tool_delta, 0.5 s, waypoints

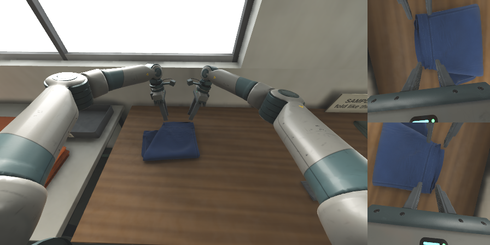R 40 555 587, -34 93 -15, -9 12 99, 40. L -105 555 581, 16 97 -17, 1 -17 -99, 40. Base. Head 2 46. Camera 1441, 0 72 69, 100 0 0

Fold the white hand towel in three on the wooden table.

R521451460482500500500 L505551458518502500500 E501500
